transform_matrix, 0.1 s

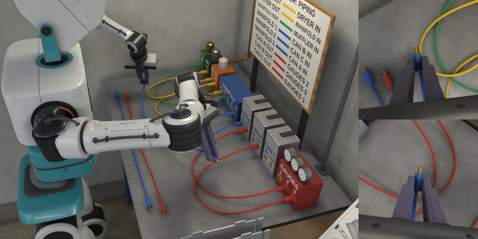R 495 -157 967, 23 -33 -92, -88 -47 -5, 14. L 394 412 932, 15 39 -91, 94 -34 1, 14. Base. Camera 136 -1004 1815, 22 76 -61, 96 -28 0
right matrix: 0.419 -0.880 0.225 0.495 -0.819 -0.473 -0.325 -0.157 0.393 -0.048 -0.918 0.967; gripper: 0.014
left matrix: 0.307 0.940 0.150 0.394 0.855 -0.342 0.389 0.412 0.417 0.009 -0.909 0.932; gripper: 0.014
base: 0.000 0.000 0.000

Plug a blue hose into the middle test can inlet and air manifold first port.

right matrix: 0.518 -0.809 0.276 0.529 -0.762 -0.584 -0.280 -0.146 0.388 -0.065 -0.919 0.974; gripper: 0.000
left matrix: 0.396 0.896 0.201 0.441 0.824 -0.443 0.354 0.400 0.406 0.025 -0.914 0.953; gripper: 0.000
